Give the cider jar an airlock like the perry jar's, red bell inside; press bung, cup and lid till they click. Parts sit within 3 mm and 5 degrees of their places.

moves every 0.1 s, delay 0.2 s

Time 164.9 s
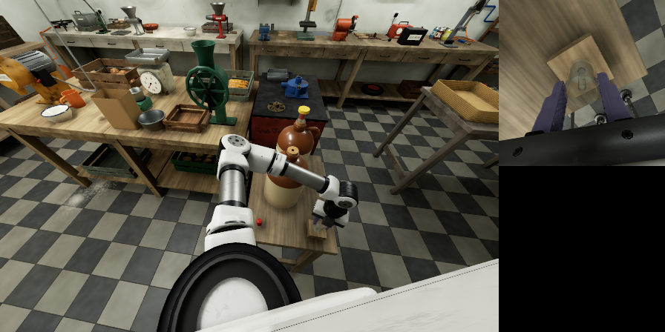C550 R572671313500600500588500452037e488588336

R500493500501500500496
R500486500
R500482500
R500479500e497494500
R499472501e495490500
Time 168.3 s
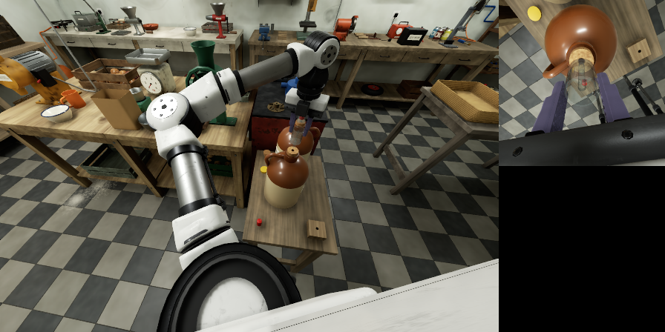C550 R540590361500600500588500452036e460554326

R500508500
R500508500
R500508500
R500510500
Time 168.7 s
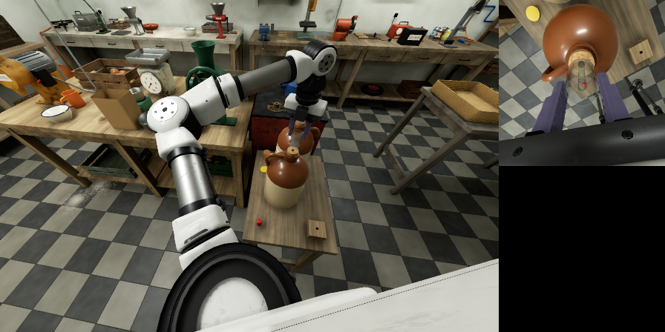C550 R540595361500600500588500452036e460556326

R500511500
R500511500
R500509500
hold
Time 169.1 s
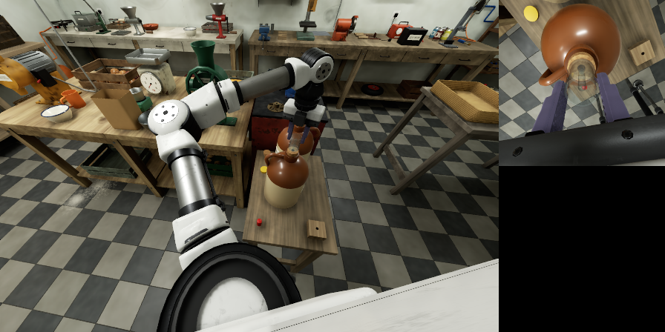C550 R540599361500600500588500452036e459558326

hold
R500501500500500500512
hold
hold
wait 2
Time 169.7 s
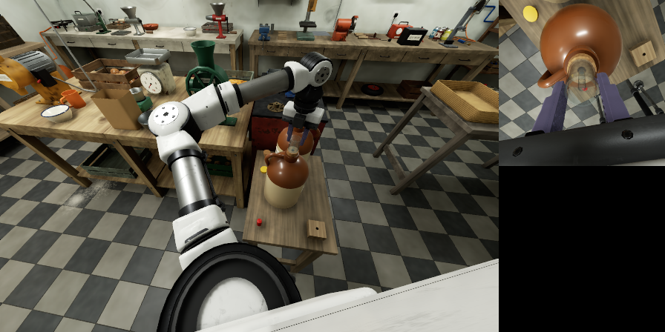C550 R540600361500600500588500452036e459559327

hold
R500498500
R500492500
R500486500
R500486500
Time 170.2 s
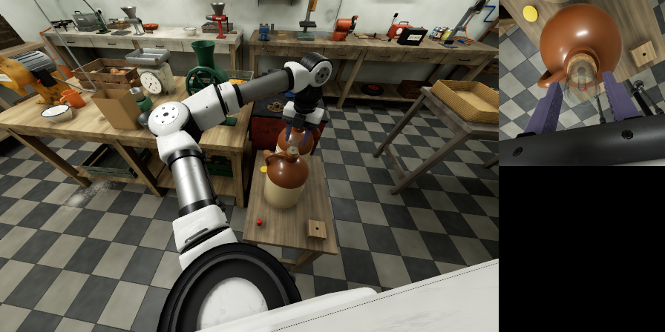C550 R540601361500600500588500452048e459559326

R500490500
hold
hold
R500500500500500500477
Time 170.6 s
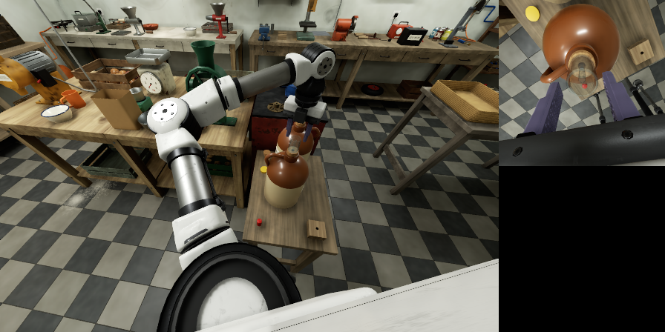C550 R540595361500600500588500452048e459556326

hold
hold
hold
hold
hold
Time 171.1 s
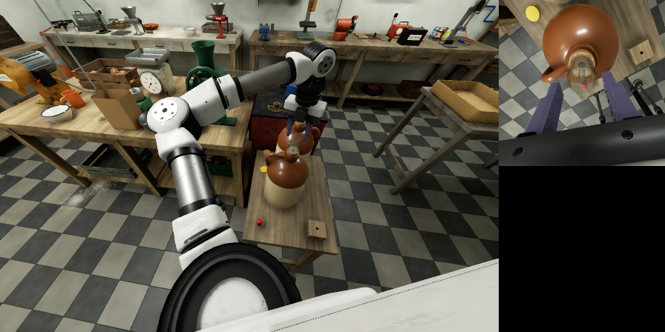C550 R540595361500600500588500452040e459556326

hold
R500502500
R500505500
R500507500
R500509500
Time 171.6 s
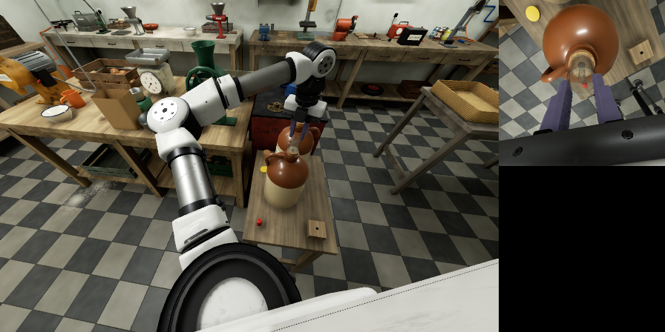C550 R540595361500600500588500452025e459556326

R500511500
R500515500
R500518500
R500520501
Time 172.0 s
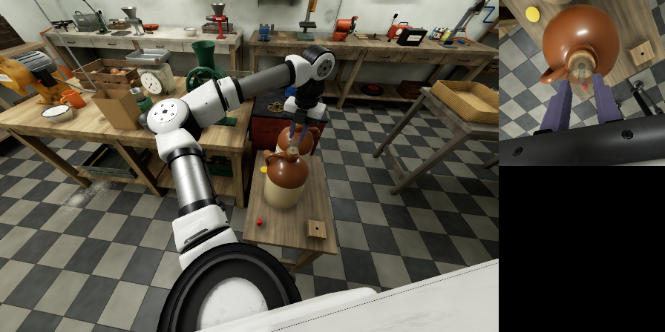C550 R540597361500600501588500452025e459557327

R500520500
hold
hold
R500512500
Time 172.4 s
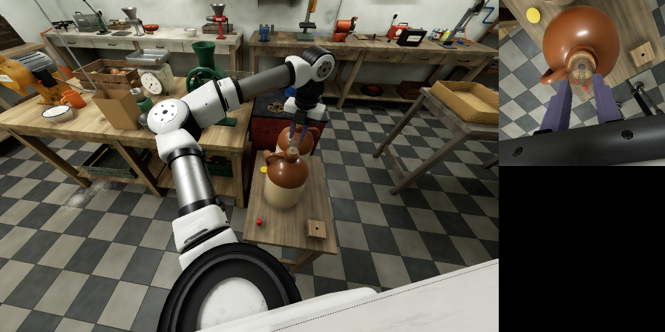C550 R541597362500600502588501452025e459557327

R500502500498500500516
R497490497
R494478491
R486478480e484478485
R479491472e474479479
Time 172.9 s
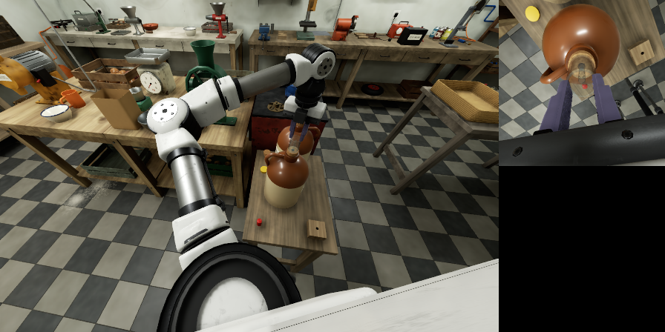C550 R540595360500600500588500452025e459556326

R475512468e468495479
R475529467
R478540471
R481545475
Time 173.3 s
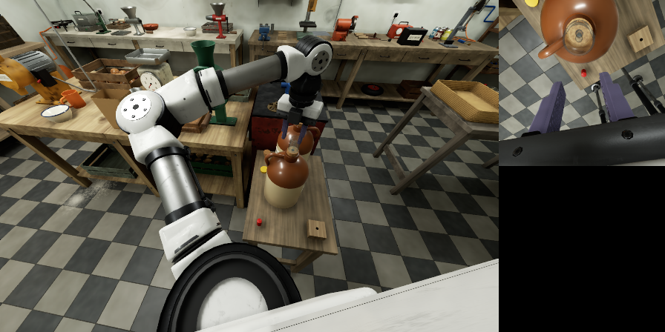C550 R534590352500600500588500452041e449550319

R484549479
R486551481
R487552483
R488552484
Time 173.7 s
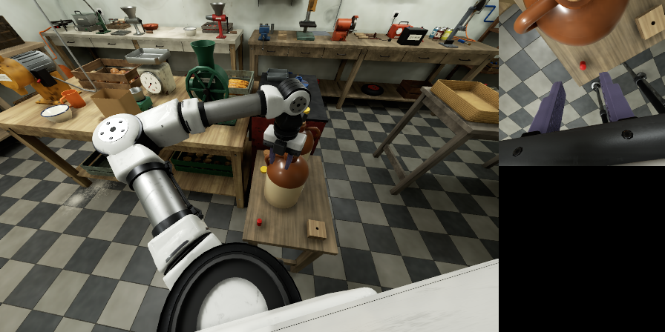C550 R524610339501600500588500452041e437559313

R489552484
R489552485
R488552485
R489552485
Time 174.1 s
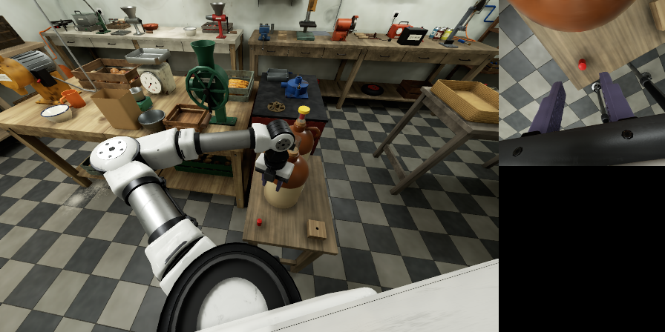C550 R519632332501600500588499452041e431570309

R489552486
R490552486
R491551488
R493547491e497525493
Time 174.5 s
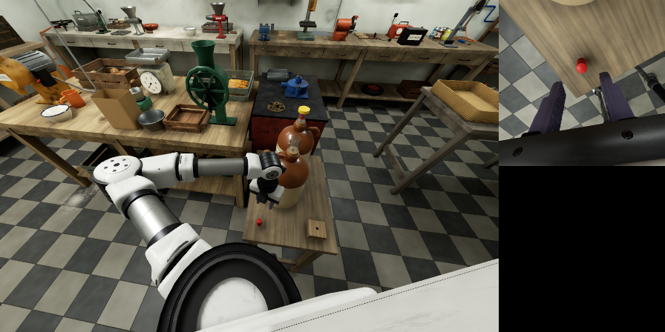C550 R514655325501600500588499452041e427581305

R495536495e500522495
R498524498
R500512499
hold
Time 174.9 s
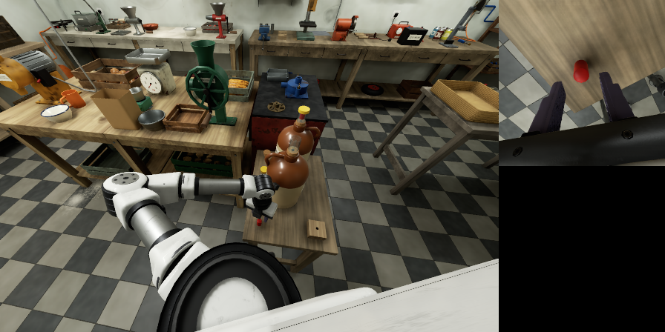C550 R511674321501600500587499452041e426591302

hold
hold
R499505500500499500500
R499510500
R500511500
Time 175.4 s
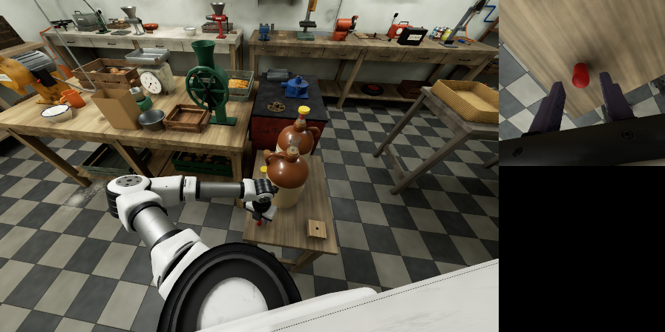C550 R511677321501600500587499452041e426592302

R500509500
R500505500
R500502500
hold
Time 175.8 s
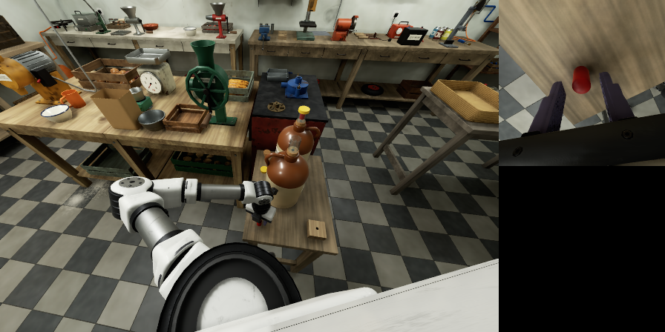C550 R511681321501600500588499452041e426594302

hold
R500500500500500501476
hold
hold
hold
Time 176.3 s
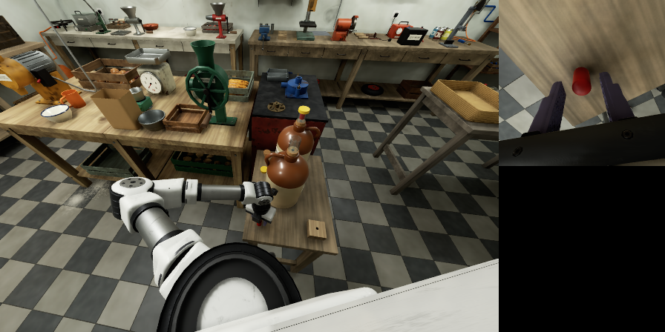C550 R510682321500600500588500452041e427595303

hold
hold
hold
hold
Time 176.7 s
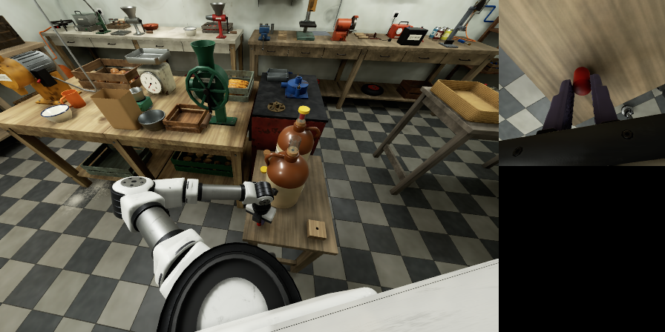C550 R510682321500600500588500452021e427594303

R500496500500500500496
R500488500
R501476501
R502463503e496482500
R504454506e498479502
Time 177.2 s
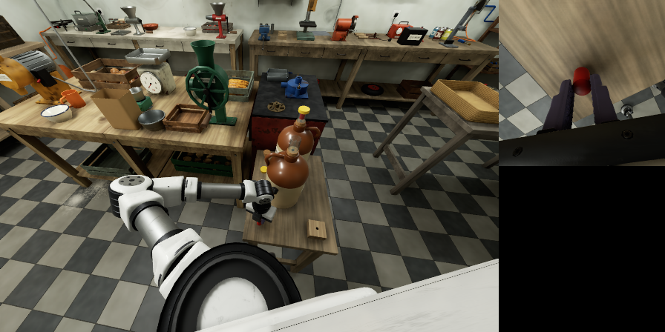C550 R511678321500600500588500452021e427593303

R506450508
R508448510
R509447511
R510447512500501500500
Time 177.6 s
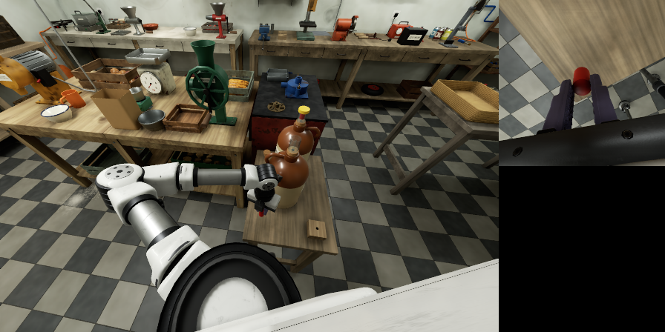C550 R512661323500600500588500453021e426584304

R510448513
R510448514
R510448514e510480508
R510448514e511480508
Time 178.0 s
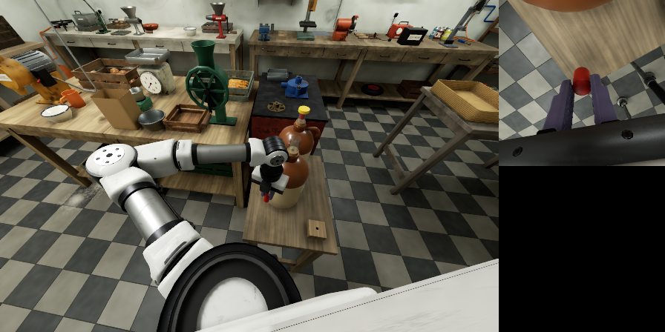C550 R517636329500600500588500452021e429572307

R511448514e513476508
R512449515
R512449516
R513450517
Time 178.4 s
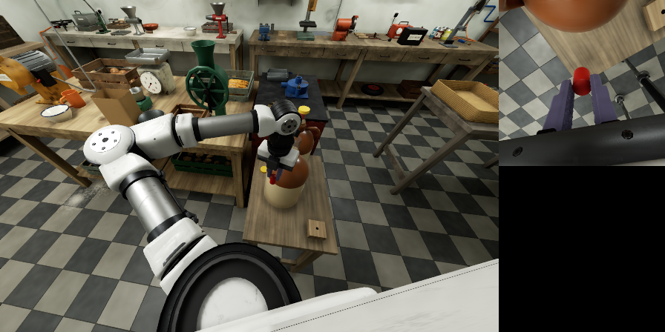C550 R520617334500600500588500452021e434562310

R514451519
R517454523
R520458527
R523469531
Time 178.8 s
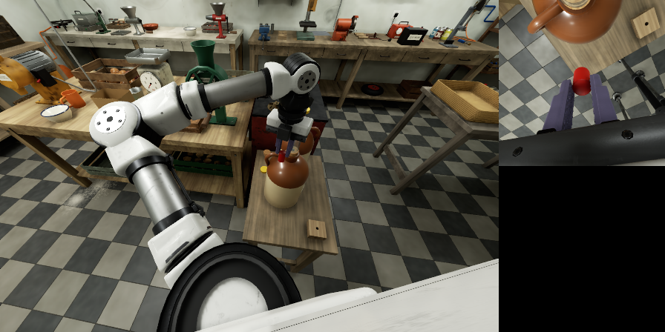C550 R526595341500600500588500452021e441552314

R525483534
R523496531
R517503523
R510505514
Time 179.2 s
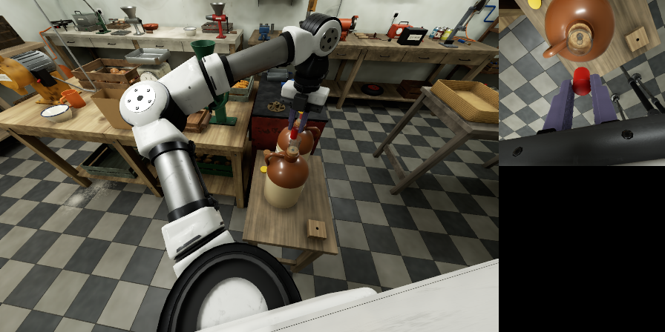C550 R537582356499600499588500452021e455545320

hold
R501501501
hold
hold
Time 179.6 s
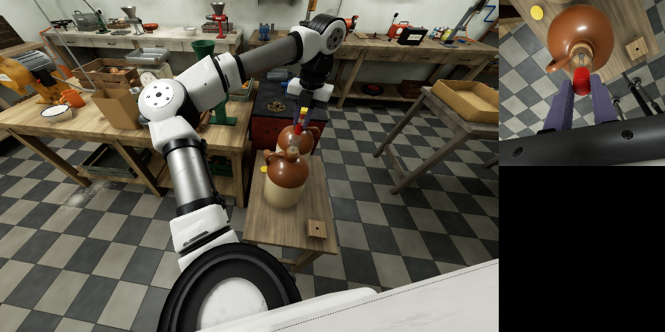C550 R540583361499600500588501452021e461546323

R500507500
R500514500
R500517500
R500516500500500499500
R500517500
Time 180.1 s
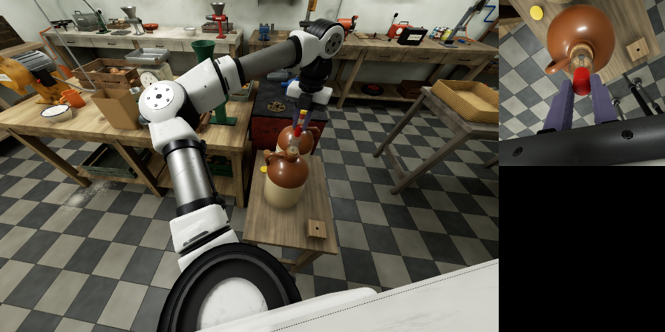C550 R540586361499600500588501452021e461547324

R500517500
R500514500
R500511500
R500506500
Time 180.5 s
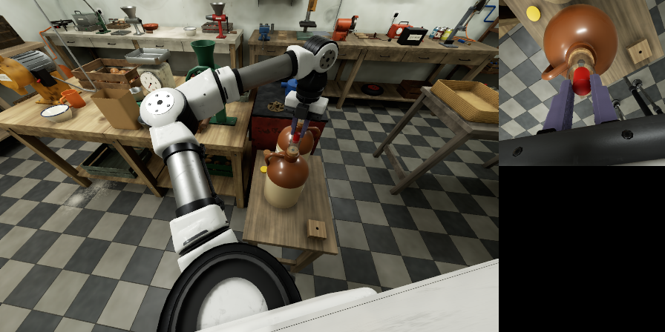C550 R540593361500600500588500452021e459551324

hold
R500500500
hold
R500500500500500500510
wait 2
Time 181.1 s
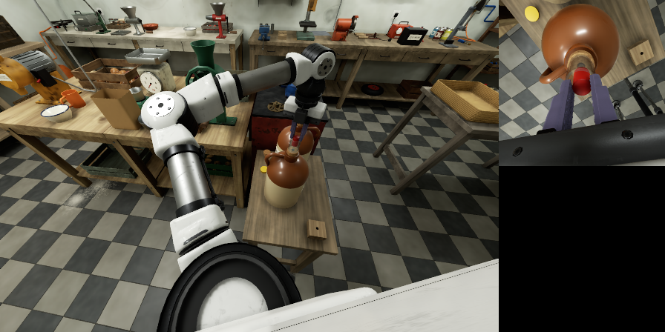C550 R540596361500600500588500452021e459552325

hold
hold
hold
hold
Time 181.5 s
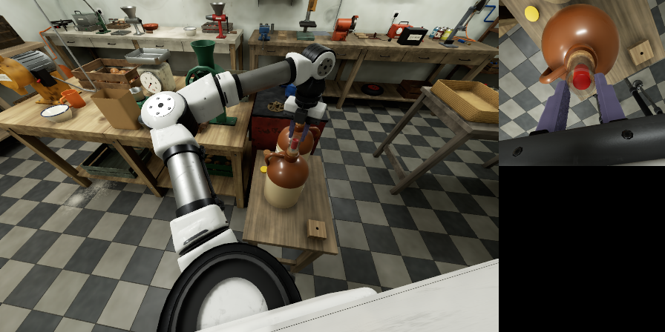C550 R540596361500600500588500452031e459552325

R500492501
R499485503500500500535
R495479511
R490479521501500500500
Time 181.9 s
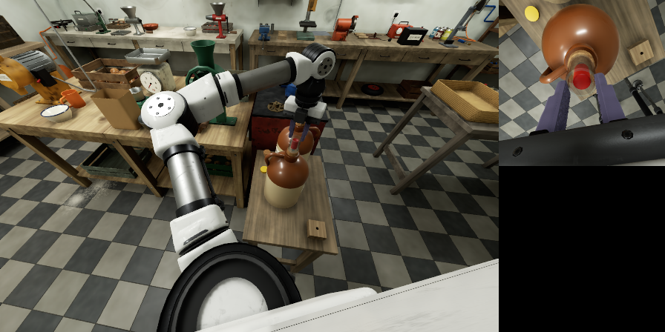C550 R540595361500600500588500452031e459552325

R483490531502500499500
R478505537502499499500
R476520538502499499500
R477530535502499499500
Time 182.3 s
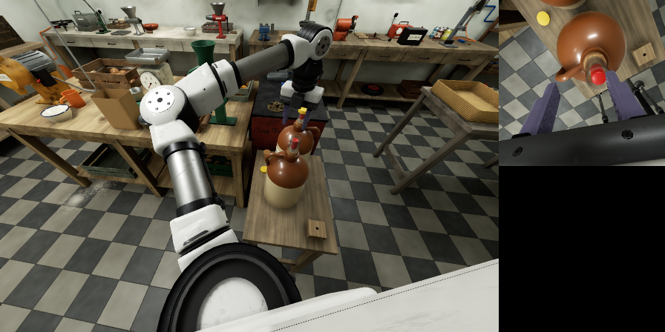C550 R536588369501600502588500452062e460550324

R479538530503499499500
R481541527503498499500
R483544524503498498500
R484546522503498498500
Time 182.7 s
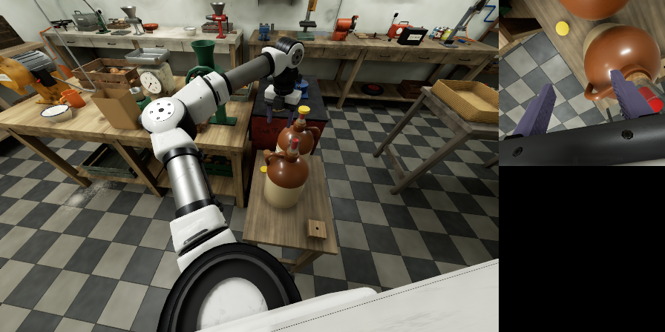C550 R527599384502600504589500454066e457557325

R485547519504499499500
R487548517504499499500
R489549515503499498500
R490550514503498498500
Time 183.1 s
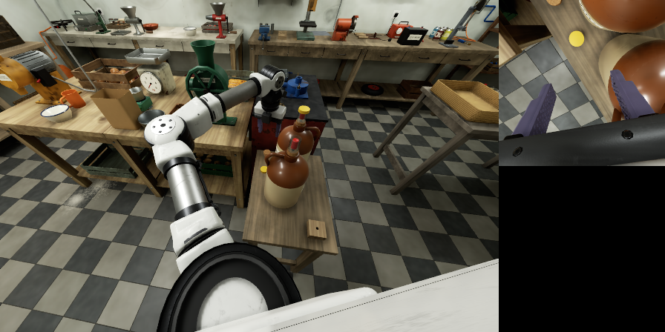C550 R520618393504600508590500456066e453567325

R491550513503498499500
R493551511503498499500
R497552508503499499500
R499552507503499499500
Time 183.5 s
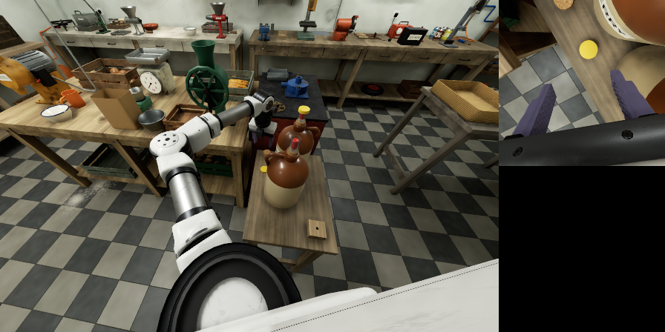C550 R516637398506599512590500457066e451578325

R503552505503499499500
R507551502503499499500
R512547498502499499500
R515542496501499499500
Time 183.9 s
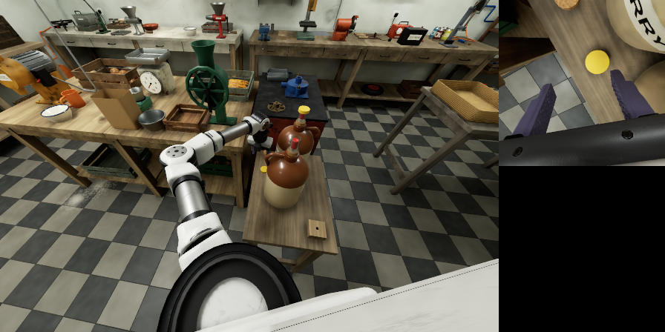C550 R515662402507598516591500459066e452590325

R512532497501499499500
R506521498
R502510499
hold
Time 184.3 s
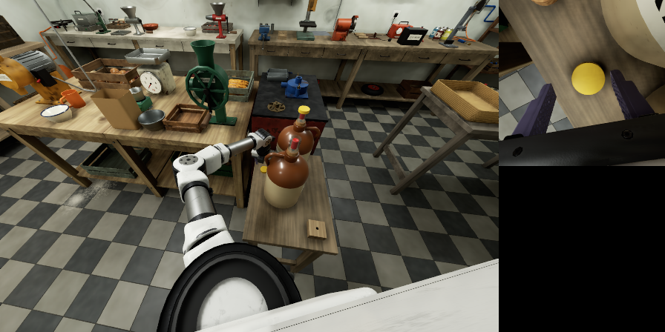C550 R520680401508598518592500460066e457599325

hold
hold
R501505498
R501511496
R501513496
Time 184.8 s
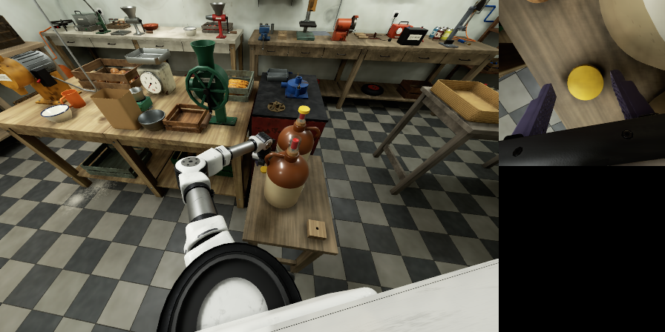C550 R521682400509598519592500460066e457600325

R500511498
hold
R500503500
hold
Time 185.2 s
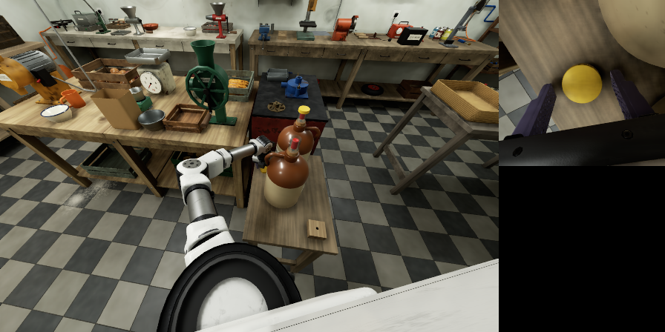C550 R521686399509598519592500460066e458602325

hold
R500500500500500500475
hold
hold
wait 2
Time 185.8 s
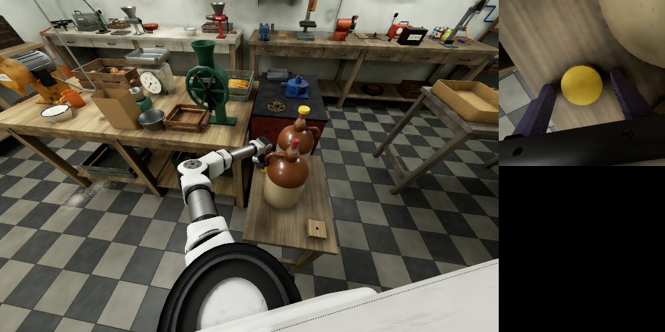C550 R521688399509598519592500460066e458603325

hold
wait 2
R500498500500500500495
R500491500
R499481501
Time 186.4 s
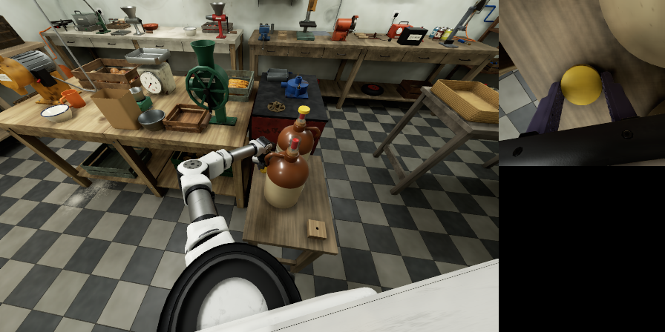C550 R521688399509598519592500460045e458603325

R493468504
R487457508500501500500
R486450507
R489446504500501500500e488475498
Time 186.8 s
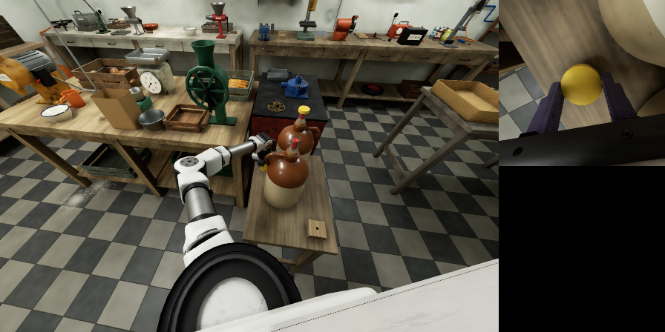C550 R520680400509598519592500460045e456598325

R494444500500501500500e489476497
R497443496500501500500e491474498
R502444492500502500500e491471497
R504444490
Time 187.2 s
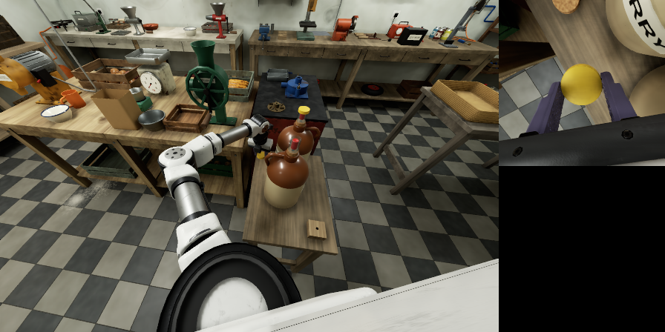C550 R515661402509598519591500459045e450588324

R506445488499502500500
R508445486
R510447484500502500500
R511448482
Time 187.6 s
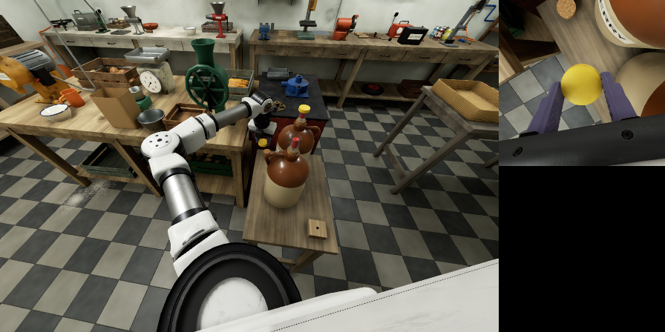C550 R516633398509598519590500457045e448574323

R513449480499501500500
R515450478499502500500
R518453475
R519455472500501500500
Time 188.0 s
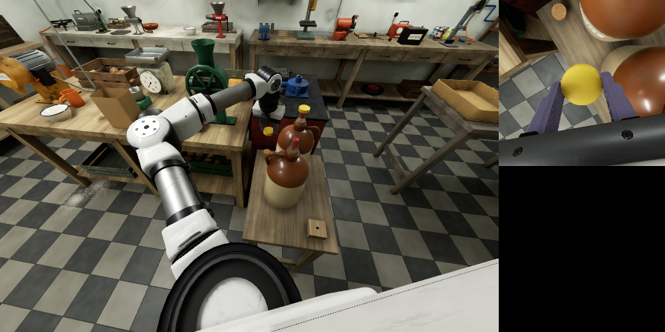C550 R520613392510598519589500455045e447562321

R522460468500501500500
R524466464
R525478461499501500500
R525490461499502500500
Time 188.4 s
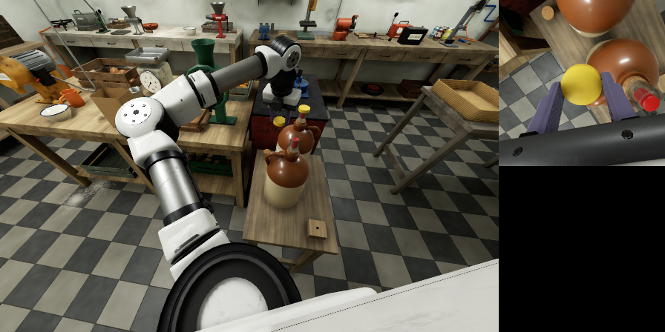C550 R529591379510598519588500453045e449552319

R519500468
R512505478
R506504489
R502502497500500500500
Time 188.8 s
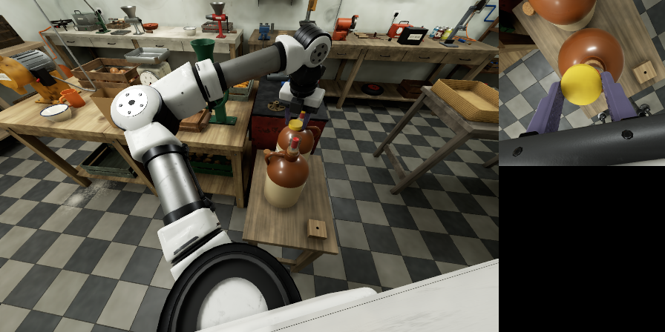C550 R539585363510598518588500452045e451546319

hold
hold
R500506501
R500512502
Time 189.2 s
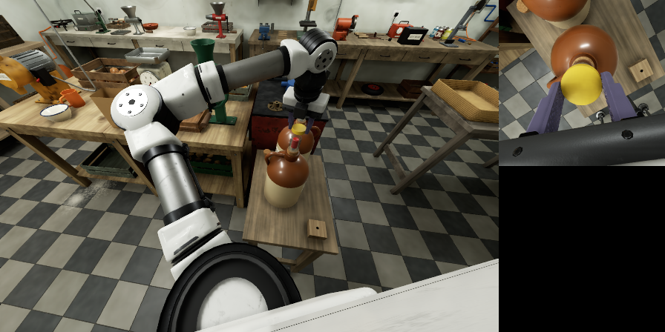C550 R540587360510598518588500452045e451546319

R500514502
R500512501
R500510500
R500508500
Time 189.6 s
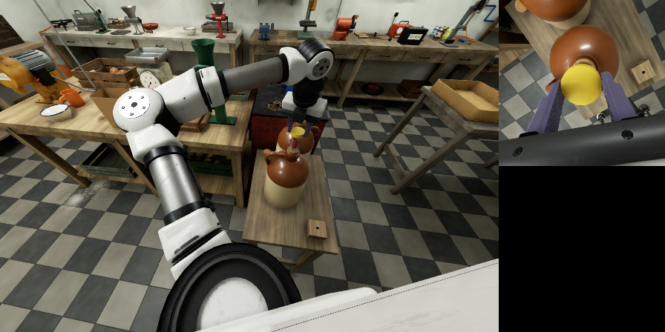C550 R540591361510598518588500452045e451548319

R500506500
R500505500
R499506500
R499506500
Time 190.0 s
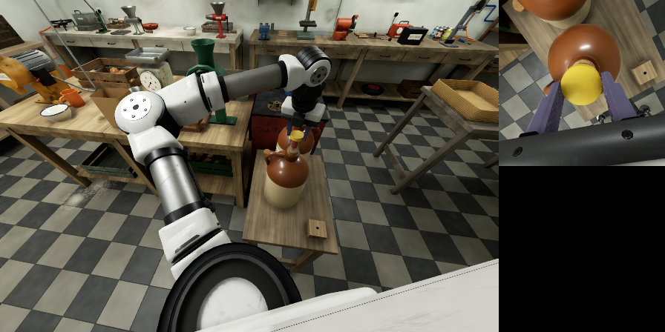C550 R540594361510598518588500452045e451550319

R500504500
hold
hold
R500502500500500500512
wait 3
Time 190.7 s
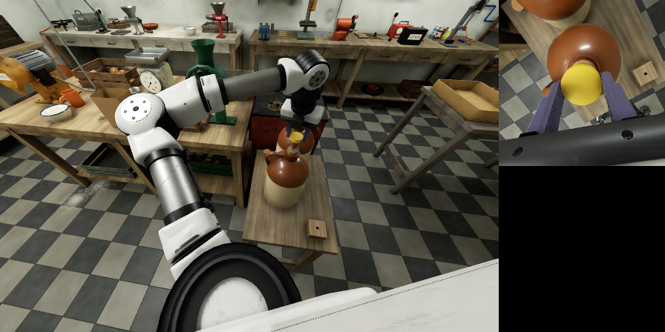C550 R540596361511598519588499452045e450551320

hold
R500500500
R500497500497500502500
R500494500492500505500
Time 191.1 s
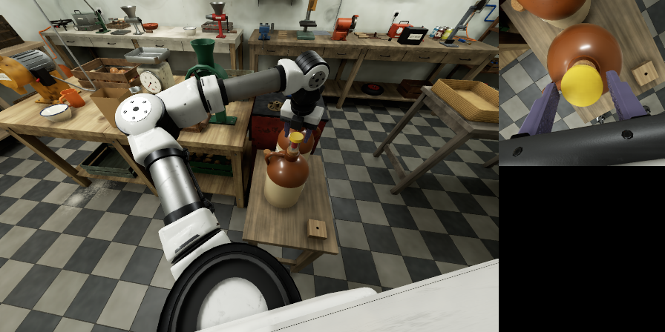C550 R540596361511598518588500452057e450551319

R501492499489500506500
R501490499488500507500
R500492499490500505500
hold
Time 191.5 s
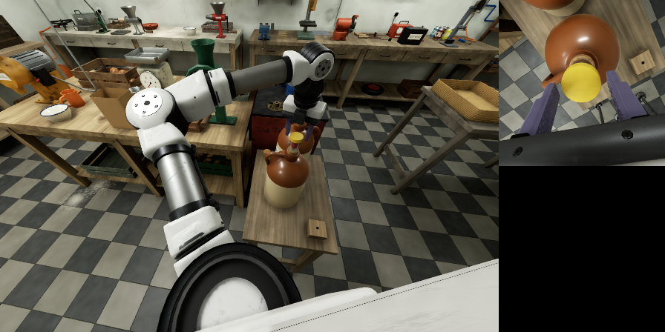C550 R540594361505599509588500452057e455549322

R500500500499500501500
hold
R500499500500500500469
hold
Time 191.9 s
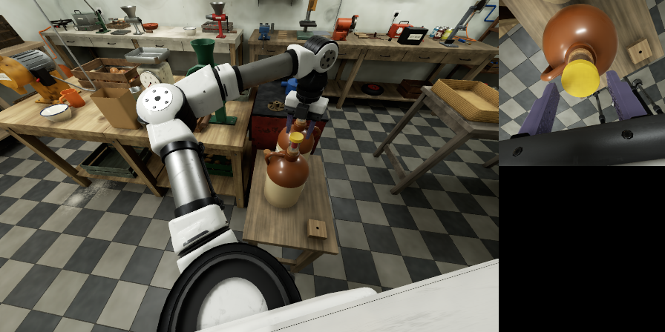C550 R541592360500600500588500452057e459548323

R500500500
hold
hold
hold
